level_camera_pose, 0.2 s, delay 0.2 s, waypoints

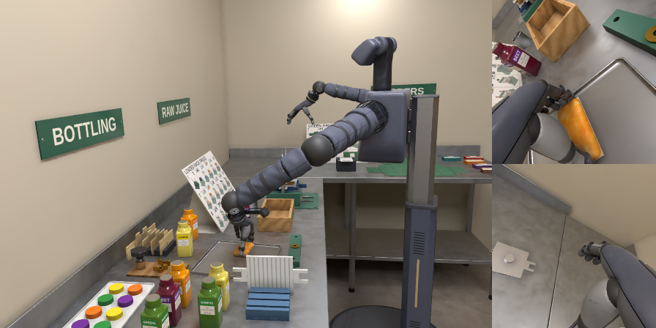R 297 247 2173, 0 100 0, -90 0 44, 96, tips 15 -24 116, 21 118 117, 4 119 118, -12 119 114, -28 115 94. L -27 570 1266, -7 100 1, -30 -1 -95, 94, tips 15 9 124, 21 -101 126, 4 -100 125, -13 -100 122, -28 -95 107. Base. Camera 1414, -1 21 98, 100 5 0
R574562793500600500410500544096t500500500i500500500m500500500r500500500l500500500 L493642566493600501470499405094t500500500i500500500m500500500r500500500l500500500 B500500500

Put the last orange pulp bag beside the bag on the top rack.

Ri501501499m500501499r500501500 L493638567493600502470500405079t500488503i500504501m500505501r500502501l500498499 B500500501
